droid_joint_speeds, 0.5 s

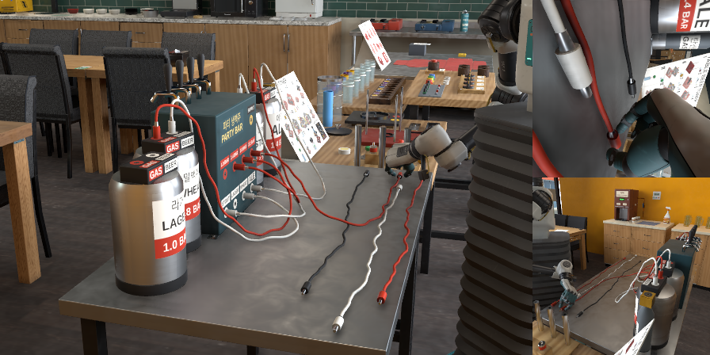R joints -42 21 113 -40 -84 53, 96 -464 16, -51 -50 -70, 70 -71 0, 11, tips 15 28 124, 15 66 125, 7 43 74, -10 40 66, -21 39 60. Torso joints 360. Base. Camera 1385 1122 630, -44 -85 -30, -89 46 0

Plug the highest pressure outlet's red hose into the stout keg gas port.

[0.01, 0.00, -0.02, 0.00, 0.01, 0.01, 0.95, -0.001, 0.010, 0.000, 0.000, -0.008, -0.001, 0.000, 0.000, 0.000, 0.000, 0.000, 0.000, 0.000, 0.000, 0.000, 0.000, 0.000, 0.000, 0.000]
